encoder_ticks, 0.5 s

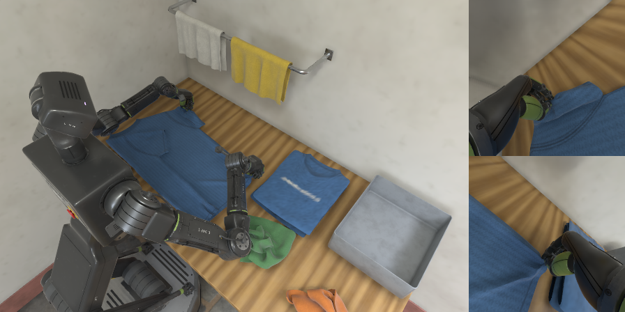R joints 37 37 -45 101 26 -73 44, 540 -199 845, 2 1 -100, 100 0 2, 0, tips 11 50 119, 18 56 125, 2 58 126, -13 50 122, -27 52 109. L joints 44 26 -24 69 29 -68 12, 643 294 850, -1 0 -100, -100 0 1, 0, tips 16 -48 120, 26 -57 125, 4 -54 124, -12 -51 122, -28 -53 110. Torso joints 433. Base. Camera -110 -690 1924, 48 43 -76, 66 -75 0
2466,2474,1540,3201,2343,1212,2549,0,11,50,119,18,56,125,2,58,126,-13,50,122,-27,52,109,2544,2347,1772,2836,2379,1279,2183,0,16,-48,120,26,-57,125,4,-54,124,-12,-51,122,-28,-53,110,433,0,0,2048

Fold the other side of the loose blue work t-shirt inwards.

2469,2486,1549,3236,2353,1183,2554,0,19,73,106,20,36,116,4,46,120,-13,50,122,-27,52,109,2523,2376,1786,2930,2389,1216,2208,0,19,-73,106,20,-36,116,4,-46,120,-12,-50,122,-28,-52,110,433,0,0,2048
